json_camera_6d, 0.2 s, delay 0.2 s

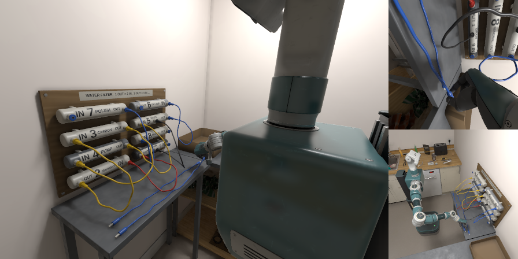R 56 168 1044, 24 55 80, -93 -11 36, 2, tips 16 33 125, 16 57 126, 7 44 64, -10 42 57, -22 41 52. Base. Camera 505, 5 -96 -27
{"arm": {"position": [0.056, 0.168, 1.044], "rotation": [-0.289, 0.825, -0.485, -0.926, -0.112, 0.361], "gripper": 0.002, "thumb": [0.016, 0.033, 0.125], "index": [0.016, 0.057, 0.126], "middle": [0.007, 0.044, 0.064], "ring": [-0.010, 0.042, 0.057], "little": [-0.022, 0.041, 0.052]}, "base": [0.000, 0.000, 0.000]}

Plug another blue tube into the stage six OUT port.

{"arm": {"position": [0.052, 0.098, 0.978], "rotation": [-0.064, 0.842, -0.535, -0.993, -0.001, 0.118], "gripper": 0.000, "thumb": [0.018, 0.052, 0.118], "index": [0.020, 0.038, 0.118], "middle": [0.007, 0.045, 0.063], "ring": [-0.011, 0.043, 0.056], "little": [-0.022, 0.042, 0.052]}, "base": [0.000, 0.000, 0.000]}
